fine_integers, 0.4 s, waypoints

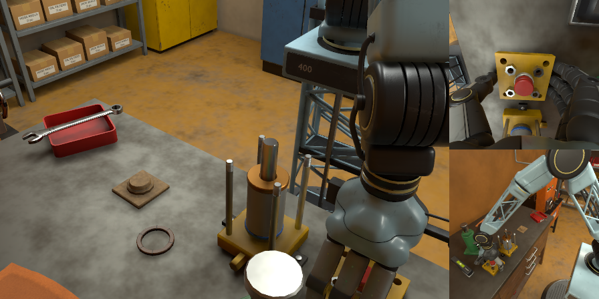R 622 275 924, 0 1 -100, 100 -2 0, 105, tips 0 -66 176, 30 64 178, 0 63 178, -30 64 178. Base. Camera 1010 342 1398, -65 -49 -58, -61 79 0
62219,27493,92408,-22321,-21958,-84,10534,0,-6603,17622,3034,6361,17817,0,6261,17787,-3034,6404,17838,0,0,0

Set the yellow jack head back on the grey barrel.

62219,27496,92411,-22319,-21956,-84,8260,0,-2403,17074,3034,3852,17705,0,3776,17675,-3034,3914,17721,1,0,4
